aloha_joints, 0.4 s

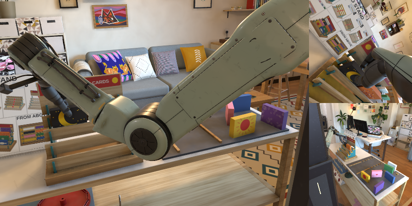R joints 48 39 84 -43 -98 23, 408 -582 186, -35 -8 -93, -6 -99 11, 8, tips 20 38 148, 21 75 149, 8 54 76, -13 51 67. Torso joints 594. Base. Camera 460 200 469, -40 -85 -35, -90 44 -4
[0.835, 0.682, 1.475, -0.756, -1.711, 0.408, 0.07, 0.020, 0.038, 0.148, 0.021, 0.075, 0.149, 0.008, 0.054, 0.076, -0.013, 0.051, 0.067, 0.594, 0.000, 0.000, 0.000]

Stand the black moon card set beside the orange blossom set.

[0.835, 0.679, 1.473, -0.756, -1.706, 0.412, 0.00, 0.022, 0.056, 0.143, 0.024, 0.060, 0.144, 0.008, 0.054, 0.076, -0.013, 0.051, 0.067, 0.594, 0.000, 0.000, 0.000]
